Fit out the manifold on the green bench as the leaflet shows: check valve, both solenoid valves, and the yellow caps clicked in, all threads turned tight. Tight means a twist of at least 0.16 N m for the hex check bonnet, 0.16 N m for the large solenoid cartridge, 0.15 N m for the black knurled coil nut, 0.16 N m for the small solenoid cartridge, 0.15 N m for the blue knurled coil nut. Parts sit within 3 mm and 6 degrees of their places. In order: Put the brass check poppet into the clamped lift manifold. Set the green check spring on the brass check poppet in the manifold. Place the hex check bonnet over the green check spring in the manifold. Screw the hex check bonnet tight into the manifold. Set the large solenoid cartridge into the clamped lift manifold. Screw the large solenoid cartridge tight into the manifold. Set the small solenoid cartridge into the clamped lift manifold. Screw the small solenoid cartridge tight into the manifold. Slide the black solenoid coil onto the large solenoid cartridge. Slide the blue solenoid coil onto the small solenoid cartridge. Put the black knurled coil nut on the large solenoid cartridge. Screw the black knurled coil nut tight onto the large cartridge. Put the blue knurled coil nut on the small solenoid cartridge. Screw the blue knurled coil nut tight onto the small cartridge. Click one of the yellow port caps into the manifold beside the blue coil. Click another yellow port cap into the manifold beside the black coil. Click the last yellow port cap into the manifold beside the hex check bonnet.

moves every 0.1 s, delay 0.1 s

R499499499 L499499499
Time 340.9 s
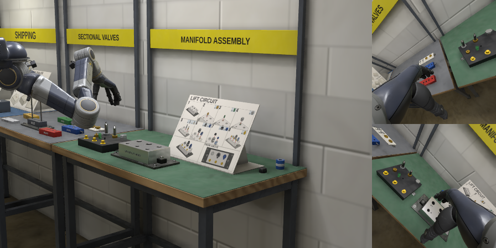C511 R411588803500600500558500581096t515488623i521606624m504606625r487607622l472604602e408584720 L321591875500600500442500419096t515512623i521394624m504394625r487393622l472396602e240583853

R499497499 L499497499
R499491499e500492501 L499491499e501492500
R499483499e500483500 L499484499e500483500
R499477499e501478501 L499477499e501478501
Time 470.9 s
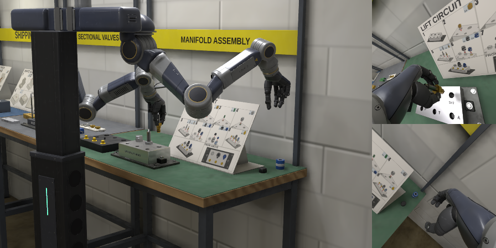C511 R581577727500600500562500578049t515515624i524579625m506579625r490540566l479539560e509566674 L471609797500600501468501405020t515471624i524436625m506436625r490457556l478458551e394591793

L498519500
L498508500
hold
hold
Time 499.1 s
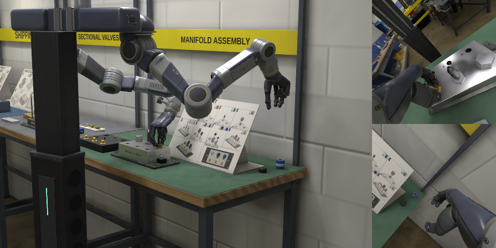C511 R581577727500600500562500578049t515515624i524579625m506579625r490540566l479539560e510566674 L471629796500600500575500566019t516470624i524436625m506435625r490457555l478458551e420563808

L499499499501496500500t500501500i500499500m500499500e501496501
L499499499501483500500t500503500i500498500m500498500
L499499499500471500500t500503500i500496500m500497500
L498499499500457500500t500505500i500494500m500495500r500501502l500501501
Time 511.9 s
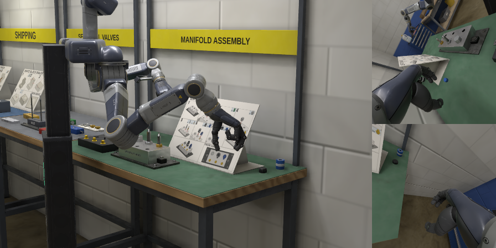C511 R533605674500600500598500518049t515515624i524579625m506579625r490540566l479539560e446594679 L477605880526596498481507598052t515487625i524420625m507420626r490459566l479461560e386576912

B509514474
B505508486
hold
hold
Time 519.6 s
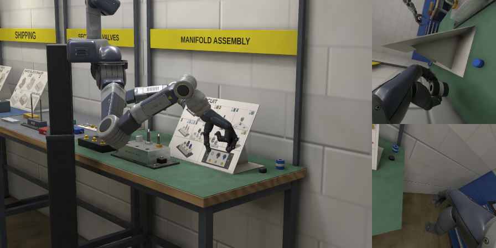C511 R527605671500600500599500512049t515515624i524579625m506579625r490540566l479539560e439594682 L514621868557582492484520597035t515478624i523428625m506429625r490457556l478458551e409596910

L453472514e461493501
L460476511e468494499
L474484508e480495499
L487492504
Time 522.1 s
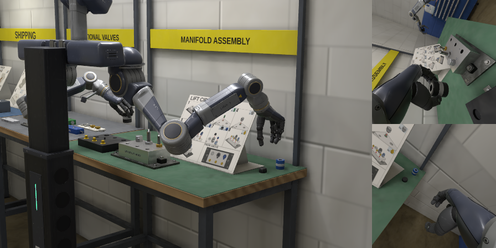C511 R574605701500600500575500567049t515515624i524579625m506579625r490540566l479539560e495594660 L427607848551582526431520570035t514478624i523428625m506428625r490457556l478458551e324593818

B479458561
B482463554
B485469545
B487476536
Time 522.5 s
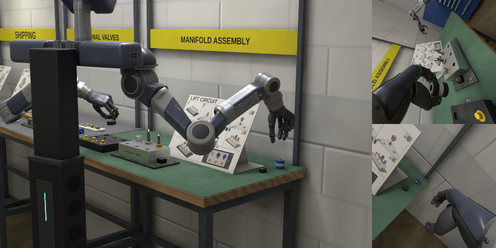C511 R584605715500600500561500579049t515515624i524579625m506579625r490540566l479539560e514594660 L412607832545582535419520556035t514478624i523428625m506428625r490457556l478458551e316593783

B490483526
B494490515
hold
hold
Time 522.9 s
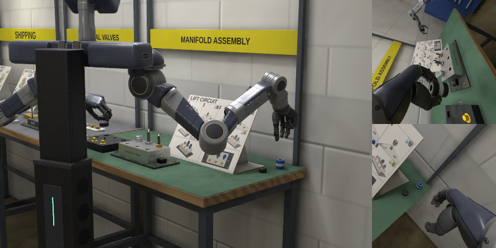C511 R588605722500600500554500584049t515515624i524579625m506579625r490540566l479539560e522594662 L407607824542582539415520549035t514478624i523428625m506428625r490457556l478458551e315593767

hold
hold
hold
L502497497498498500500
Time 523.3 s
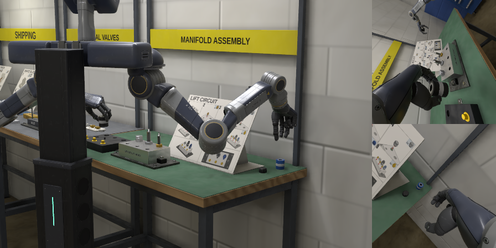C511 R587605723500600500554500584049t515515624i524579625m506579625r490540566l479539560e522594662 L406608825542582538415520549035t514478624i523428625m506428625r490457556l478458551e315593767

L506497497495494500500
L514495496488486502500
L522492495481478503500
L526490493479473504500
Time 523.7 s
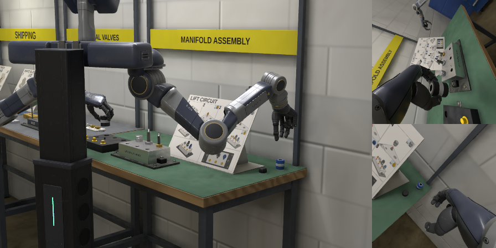C511 R587605722500600500554500584049t515515624i524579625m506579625r490540566l479539560e522594662 L410607824537586535410523537035t514478624i523428625m506428625r490457556l478458551e315591770

L527490492480472505500e502468531
L526490492482472505500
L525491493484472506500e520480537
L525492493486472507500e532494538
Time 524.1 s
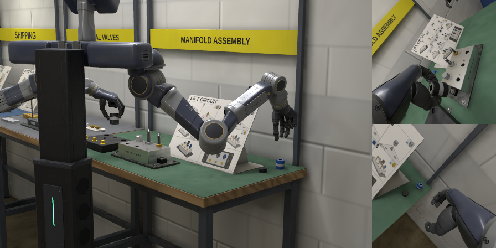C511 R587605722500600500554500584049t515515624i524579625m506579625r490540566l479539560e522594662 L421604820518597518402520491035t514478624i523428625m506428625r490457556l478458551e316579783

L526493493487471507500t501482496i499509498e539490540
L528494493490467507500
L530496492493464508500
L533496489498461508500
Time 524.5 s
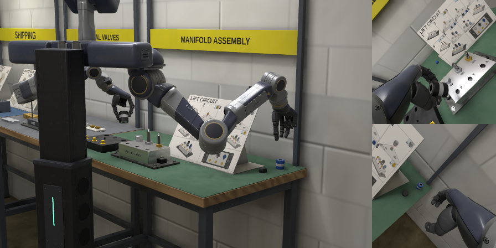C511 R587605722500600500554500584049t515515624i524579625m506579625r490540566l479539560e522594662 L432602817502600504415504447035t513478624i523429625m506429625r490457556l478458551e332573800

L535496488503459509500e592466534
L537497487508458511500e603453522
L537498487511459513500e608443503
L533498489512463513500e599447485
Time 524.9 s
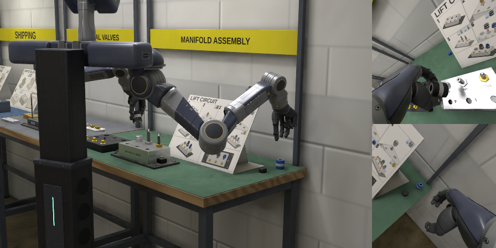C511 R587605722500600500554500584049t515515624i524579625m506579625r490540566l479539560e522594661 L447601813487599503460498408035t513479624i523429625m506429625r490457556l478458551e370558815

L528499491513468513500e586463472
L518502493511479513500e566477470
L509505495508489513500t502481496m500509497e545490475
L503506498506496513500e531495480
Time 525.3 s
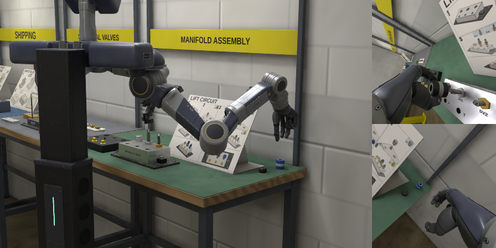C511 R588606722500600500554500584049t515515624i524579625m506579625r490540566l479539560e522594661 L459601809464593510504512401035t514479624i524429625m506429625r490457556l478458551e407541806

L500507499504499511500e524496483
L500504499502500507500e516497488
L500501499501501504500e508497493
hold
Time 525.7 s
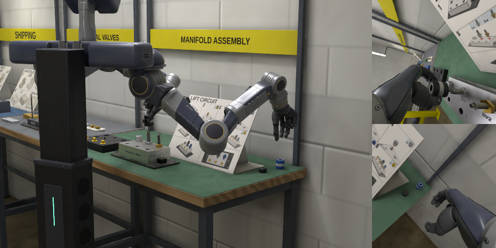C511 R587605722500600500554500584049t515515624i524579625m506579625r490540566l479539560e522594661 L460604809449585513506519402035t515479624i524429625m506429625r490457556l478458551e417539799

hold
hold
hold
hold
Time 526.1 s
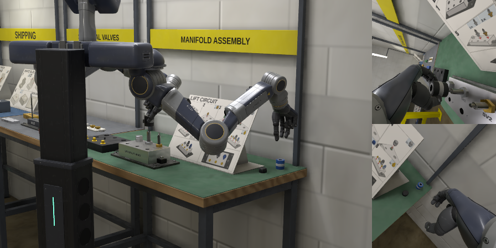C511 R587605722500600500554500584049t515515624i524579625m506579625r490540566l479539560e522594661 L460604809448584514505520402035t515479624i524429625m506429625r490457556l478458551e418538798

hold
hold
L498499499
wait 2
L498499499500502500500e500496499
L496499499499504500500e497492500
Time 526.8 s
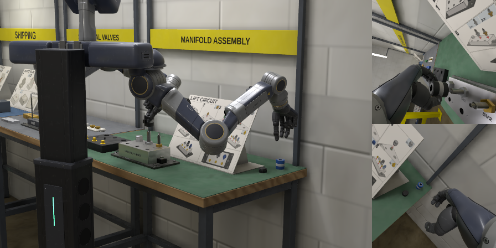C511 R588605722500600500554500584049t515515624i524579625m506579625r490540566l479539560e522594661 L460604809448584514505519402035t515479624i524429625m506429625r490457556l478458551e418538798

L496500499499504500500e498491499
L497501499e501493497
L499505499e503499497
L499510499
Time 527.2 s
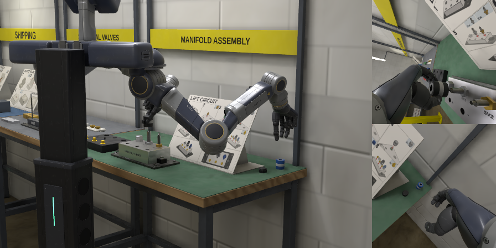C511 R587605722500600500554500584049t515515624i524579625m506579625r490540566l479539560e522594661 L459605809449584516500519402035t515479624i524429625m506429625r490457556l478458551e417535798

L499513499
L499513500
L498513500
L498513499500500499500
